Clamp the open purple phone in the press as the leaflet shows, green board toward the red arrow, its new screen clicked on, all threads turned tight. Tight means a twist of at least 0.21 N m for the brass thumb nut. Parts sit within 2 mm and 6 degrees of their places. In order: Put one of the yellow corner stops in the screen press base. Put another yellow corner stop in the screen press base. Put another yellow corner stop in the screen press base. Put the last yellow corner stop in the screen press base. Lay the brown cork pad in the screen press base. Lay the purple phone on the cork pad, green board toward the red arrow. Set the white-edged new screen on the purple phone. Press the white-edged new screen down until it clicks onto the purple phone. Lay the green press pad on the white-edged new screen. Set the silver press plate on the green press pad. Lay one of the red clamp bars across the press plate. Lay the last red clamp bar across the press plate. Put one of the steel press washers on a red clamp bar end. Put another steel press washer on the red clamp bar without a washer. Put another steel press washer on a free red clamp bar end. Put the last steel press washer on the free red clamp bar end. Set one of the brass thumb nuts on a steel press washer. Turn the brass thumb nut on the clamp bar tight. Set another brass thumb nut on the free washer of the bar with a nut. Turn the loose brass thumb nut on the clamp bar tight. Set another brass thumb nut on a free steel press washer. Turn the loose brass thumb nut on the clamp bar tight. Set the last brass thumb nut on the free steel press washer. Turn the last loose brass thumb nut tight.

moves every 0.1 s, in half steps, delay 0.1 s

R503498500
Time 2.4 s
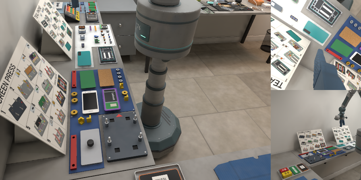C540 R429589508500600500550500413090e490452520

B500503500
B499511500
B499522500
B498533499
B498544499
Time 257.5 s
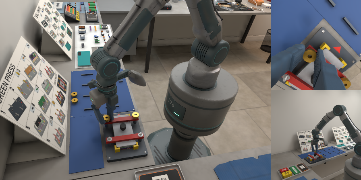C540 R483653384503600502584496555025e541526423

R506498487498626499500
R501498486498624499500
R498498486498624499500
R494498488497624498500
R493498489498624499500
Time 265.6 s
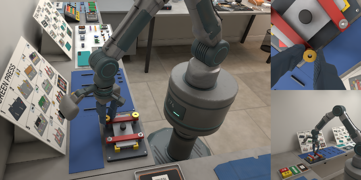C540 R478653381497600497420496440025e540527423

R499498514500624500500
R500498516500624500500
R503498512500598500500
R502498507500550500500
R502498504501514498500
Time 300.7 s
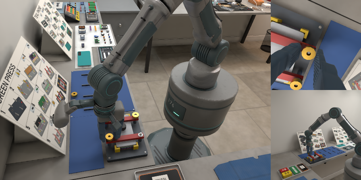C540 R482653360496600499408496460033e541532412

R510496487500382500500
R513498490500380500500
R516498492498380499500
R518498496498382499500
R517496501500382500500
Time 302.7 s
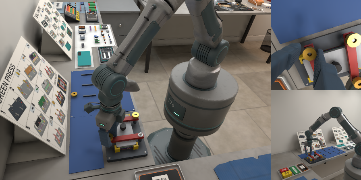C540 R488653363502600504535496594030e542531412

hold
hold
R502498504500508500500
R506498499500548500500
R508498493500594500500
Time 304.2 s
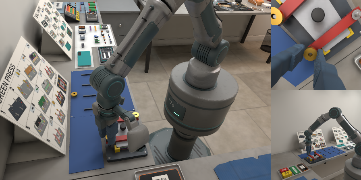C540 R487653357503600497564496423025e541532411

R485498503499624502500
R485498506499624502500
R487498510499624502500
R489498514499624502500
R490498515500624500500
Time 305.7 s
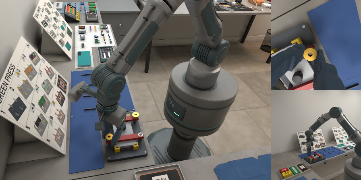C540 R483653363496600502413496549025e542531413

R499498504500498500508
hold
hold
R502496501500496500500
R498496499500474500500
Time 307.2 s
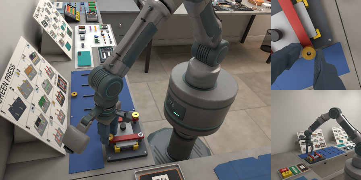C540 R483653357498600497463496407033e541532411

R518498499498384499500
R519496502498382499500
R518498504500382500500
R515498507500382500500
R515498510500382500500
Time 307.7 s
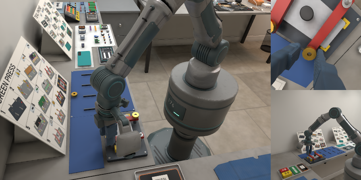C540 R487653357502600497562496422033e542532411

R514496514500382500500
R512496517500384500500
R506498518501384498500
R502498520501382498500
R498498519500382500500
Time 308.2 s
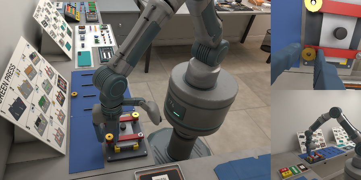C540 R490653360504600500599496515033e542531412

R498496519500382500500
R495496516502382501500
R492498514502382501500
R489498511499384502500
R487498510499386502500
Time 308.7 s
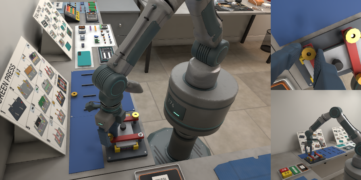C540 R488653364502600504536496593033e542530412

R488496506500404500500
R492498501502428501484
R496498499502460501500
hold
hold
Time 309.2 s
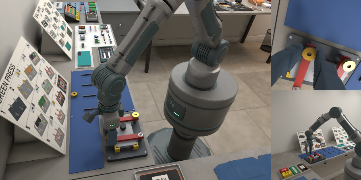C540 R486654364499600504472495596026e542531413

hold
hold
R502496504497510500500
R506496502497550500500
R512496501500594500500
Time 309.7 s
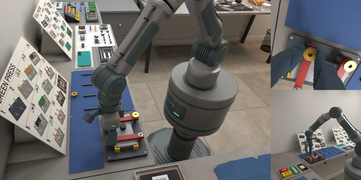C540 R486654364499600504477496597025e542531412

R512496497500620500500
R512496494500626500500
R511496493498626499500
R507496491498624499500
R504496488498624499500
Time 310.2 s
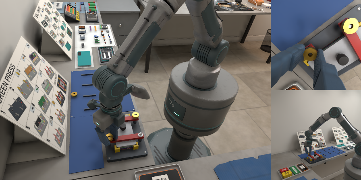C540 R489654362503600503573496568025e542531412

R501496488498624499500
R499496489498624499500
R496496489498622499500
R492496491498622499500
R491496493497624500500
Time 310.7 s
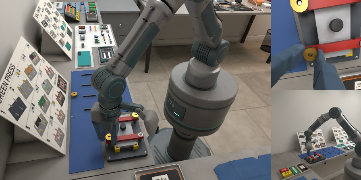C540 R489654359504600499594496466025e542531411

R487496494497624500500
R487496497497622500500
R486496502499622502500
R485496503499624502500
R487496507499624502500
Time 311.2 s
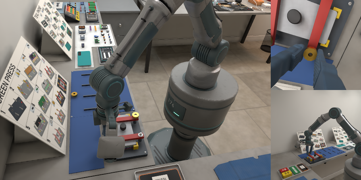C540 R485654357500600496512496401025e541532411

R487496510499622502500
R490496513499622502500
R492496514499620502500
R494496513500606500500
R497496513500590500500
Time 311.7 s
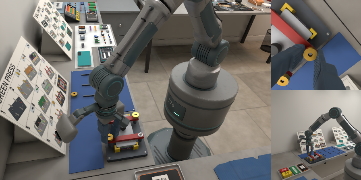C540 R483654359497600498418496443025e541532412

R499496512499576502500
R500496510500566500500
R501496508500542500500
hold
hold
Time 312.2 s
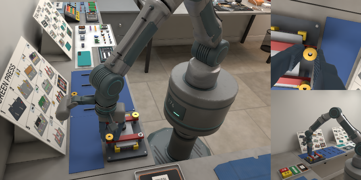C540 R482654361496600500400496492026e541531412

hold
R500496503500502500510
R500496503500502500507
hold
hold
hold
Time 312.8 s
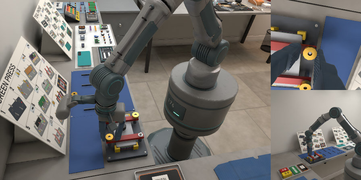C540 R482653362496600500400496492033e541531412

R499498502
hold
R499498502
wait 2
R502486501
R500470503
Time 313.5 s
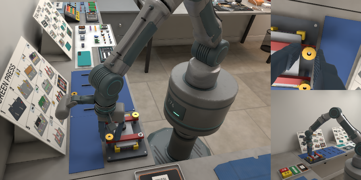C540 R482654361496600500400496493033e541531412

R494448511500492500500
R487436523500480500500
R469440549500458500500
R452458574500436500500
R438478599500418500500
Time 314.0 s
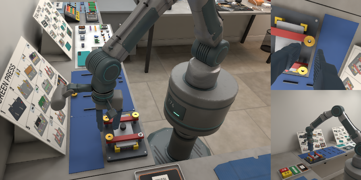C540 R479642366496600499403496478033e544527418

R432490609500406500500
R430498615500400500500
R427500616502398501500
R427498616502398501500
R427496613502400501500
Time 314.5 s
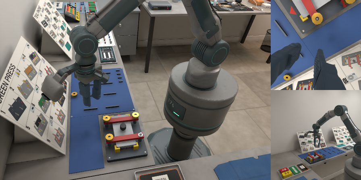C540 R461640393498600496450496414033e536527431

R431500611502400501500
R433506608502404501500
R447526590502420501500
R460548567502440501500
R479572537502464501500
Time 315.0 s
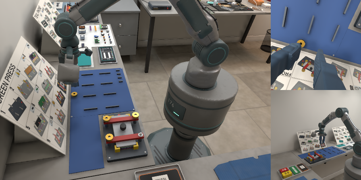C540 R442642420501600496531496405033e524533442

R490582515502484501500
R500566503502496501500
R504540501
R503514500
hold
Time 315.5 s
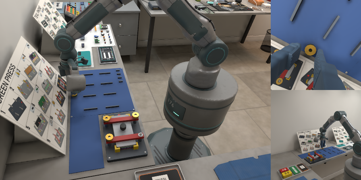C540 R439659425501600497546496411033e516541443

R501496498
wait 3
R504498498
hold
R502496497
hold
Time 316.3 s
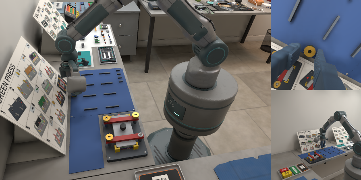C540 R439659425501600497546496411033e516541442

hold
hold
R503504500
R503510500
R503520500
R503522500
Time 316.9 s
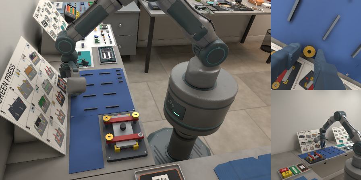C540 R439660425501600497546496411033e515542442

R504518498
R504510498
R503502500
hold
R502496501500498500488
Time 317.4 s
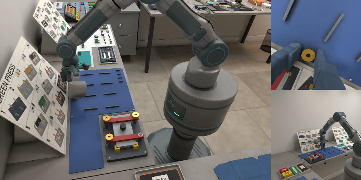C540 R439665425501600497546496411033e514543442

hold
hold
R503498500
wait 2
R505484497500496500500
R512468491500488500500
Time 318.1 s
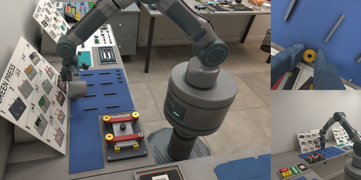C540 R439665425501600497547496412026e514544442

R525442481500472500500
R541426471500454500500
R556426458500434500500
R568444449500418500500
R577468441500404497500
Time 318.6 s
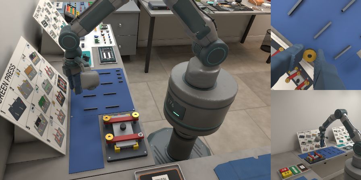C540 R446651419502600497572497431026e523534440

R584486436500396497500
R588496434501394498500
R588498434500392500500
R586496436498392499500
R586496436500392497500
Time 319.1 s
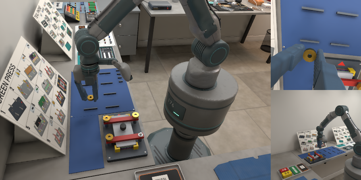C540 R467648404503600500599497515026e535526433

R586498436501392498500
R586498433500392500500
R585498434498392499500
R585496434498392499500
R584496436500392500500
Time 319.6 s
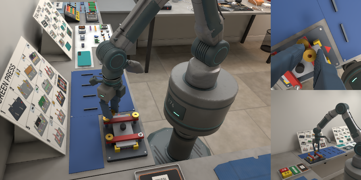C540 R489648387502600504543496590026e547522426

R585498437500396500500
R576502443500406500500
R564504451498420499500
R542506469498446499500
R522506485498470499500
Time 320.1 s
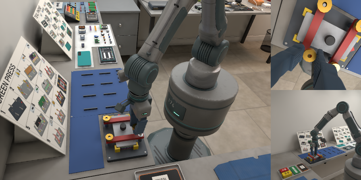C540 R509648372498600505458494591026e557519420

R508504496
hold
R502496501500500500500
hold
R500498503
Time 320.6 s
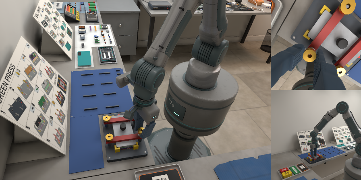C540 R512650369498600505446495584026e558520419

hold
R501502506499500502500
R502506504
R502508504
R500508503
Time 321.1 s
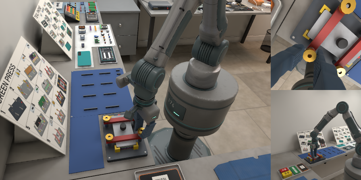C540 R512650370498600504446495584026e558520419

R500508503
hold
hold
R502500501
hold
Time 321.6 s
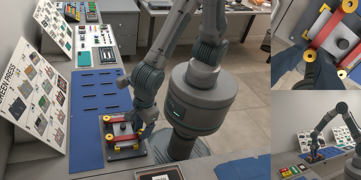C540 R512652370497600505446495584025e557520418

R503500502500508500492
R508500503500548500500
R512500504498594499500
R516500502498620499500
R517500501498626499500
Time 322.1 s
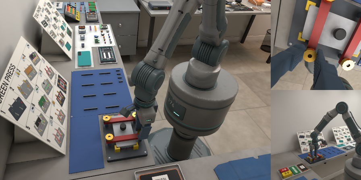C540 R514652370499600505487495599025e557520418

R517500498498626499500
R515500494498626499500
R515500491498626499500
R511500489498626499500
R509500489497626500500
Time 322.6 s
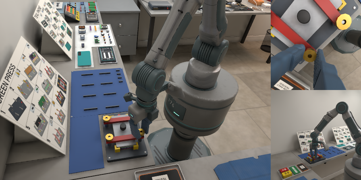C540 R517652369503600503583496555025e558520418

R506500487497624500500
R503500487497626500500
R500500487497626500500
R497500488497626500500
R493500489497626500500
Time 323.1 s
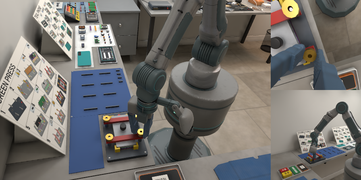C540 R517652365503600498587496450025e558520418

R492500491497626500500
R489500494499626502500
R487500497499626502500
R487500500498626503500
R488500503498626503500
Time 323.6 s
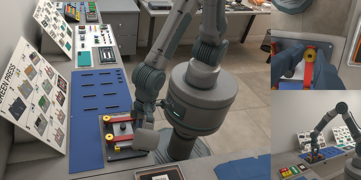C540 R514652364499600496494496400025e558520418

R489500507499626502500
R491500508499626502500
R494500511499626502500
R496500512499626502500
R497500513499618502500
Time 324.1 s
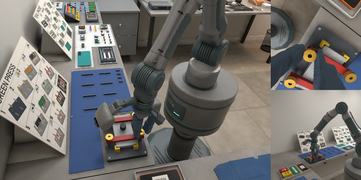C540 R511652366496600499408496461025e557521417

R501500508499576502500
R502500504499532502500
hold
hold
R502500501502500501510
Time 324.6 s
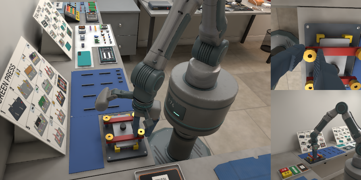C540 R511653367495600501400495506025e557521418

R502500501502500501508
hold
hold
R502498501500496500500
R500498497498474499500
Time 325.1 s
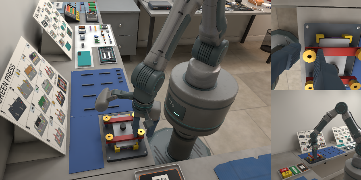C540 R511653367495600502400495505033e557521417

R499498494498448499500
R500496490497418500500
R504496488499394502500
R507496488500382500500
R510498490500380500500
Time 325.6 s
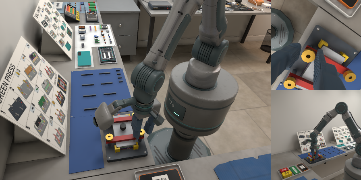C540 R511653365495600498417495444033e557521417

R513498493500382500500
R515498497500382500500
R518498499501380498500
R518498504501380498500
R518498506501380498500
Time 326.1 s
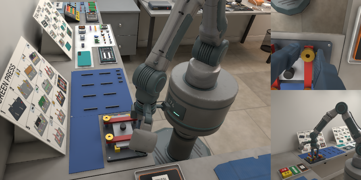C540 R515653363499600496509497400033e558521417

R515496510498382499500
R514498511498382499500
R512498514501382498500
R508498516503380500500
R505498517501380498500
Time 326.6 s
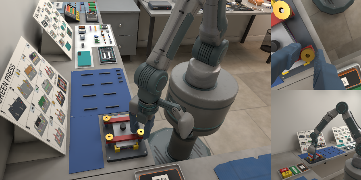C540 R518653365503600498591497459033e558520418

R502498520500380500500
R498496519500382500500
R495496519502382501500
R492498517503382500500
R490498513503380500500
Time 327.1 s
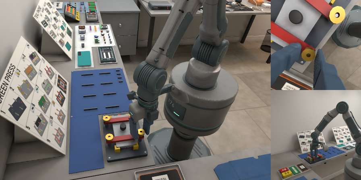C540 R517653369503600502580497560033e558520419

R487498510500384500500
R488498506500402500500
R490498503502428501484
R496498499502460501500
hold
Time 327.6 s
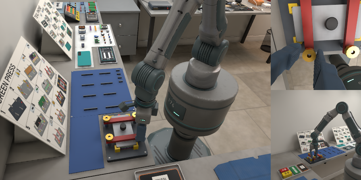C540 R514653371500600505508495600033e557520418

hold
hold
hold
R502496501497508500500
R507498501497546500500
